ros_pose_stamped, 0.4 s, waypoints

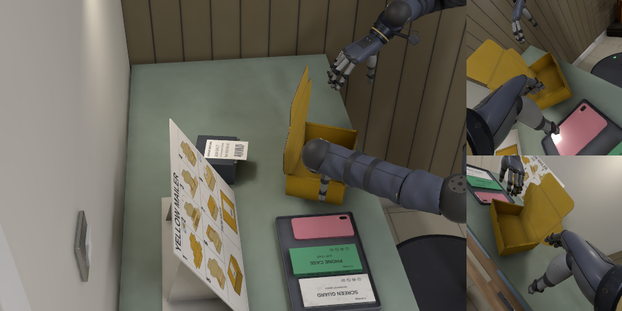R 420 -97 972, 13 12 -98, 75 64 18, 96, tips 15 -12 123, 21 106 124, 4 107 125, -13 107 122, -28 105 102. L 460 264 922, 0 -10 -100, -3 99 -10, 89, tips 15 7 124, 21 -96 126, 4 -98 125, -13 -98 122, -28 -98 105. Base. Camera 419 1451 2017, 17 -74 -65, -98 -21 -1
right_pose: {position: {x: 0.4204, y: -0.0972, z: 0.9717}, orientation: {x: 0.419, y: 0.903, z: 0.081, w: 0.035}}
right_gripper: {position: 0.0960}
right_thumb: {thumb_x: 0.0149, thumb_y: -0.0123, thumb_z: 0.1227}
right_index: {index_x: 0.0211, index_y: 0.1056, index_z: 0.1240}
right_middle: {middle_x: 0.0038, middle_y: 0.1068, middle_z: 0.1252}
right_ring: {ring_x: -0.0128, ring_y: 0.1066, ring_z: 0.1216}
right_little: {little_x: -0.0283, little_y: 0.1049, little_z: 0.1019}
left_pose: {position: {x: 0.4603, y: 0.2645, z: 0.9225}, orientation: {x: 0.017, y: -0.999, z: 0.050, w: 0.003}}
left_gripper: {position: 0.0885}
left_thumb: {thumb_x: 0.0154, thumb_y: 0.0066, thumb_z: 0.1243}
left_index: {index_x: 0.0209, index_y: -0.0964, index_z: 0.1258}
left_middle: {middle_x: 0.0038, middle_y: -0.0976, middle_z: 0.1252}
left_ring: {ring_x: -0.0127, ring_y: -0.0979, ring_z: 0.1219}
left_little: {little_x: -0.0276, little_y: -0.0984, little_z: 0.1052}
base: {forward: 0.0000, left: 0.0000, turn_left: 0.000}

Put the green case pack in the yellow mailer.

right_pose: {position: {x: 0.4203, y: -0.0973, z: 0.9717}, orientation: {x: 0.420, y: 0.903, z: 0.080, w: 0.035}}
right_thumb: {thumb_x: 0.0148, thumb_y: -0.0124, thumb_z: 0.1227}
right_index: {index_x: 0.0211, index_y: 0.1055, index_z: 0.1241}
right_middle: {middle_x: 0.0038, middle_y: 0.1066, middle_z: 0.1252}
right_ring: {ring_x: -0.0128, ring_y: 0.1064, ring_z: 0.1216}
right_little: {little_x: -0.0282, little_y: 0.1053, little_z: 0.1019}
left_pose: {position: {x: 0.4373, y: 0.3634, z: 0.9086}, orientation: {x: 0.105, y: -0.994, z: -0.009, w: 0.004}}
left_gripper: {position: 0.0795}
left_thumb: {thumb_x: 0.0153, thumb_y: 0.0017, thumb_z: 0.1242}
left_index: {index_x: 0.0210, index_y: -0.0955, index_z: 0.1255}
left_middle: {middle_x: 0.0038, middle_y: -0.0960, middle_z: 0.1252}
left_ring: {ring_x: -0.0127, ring_y: -0.0959, ring_z: 0.1219}
left_little: {little_x: -0.0274, little_y: -0.0961, little_z: 0.1068}
base: {forward: 0.0002, left: 0.0000, turn_left: 0.000}
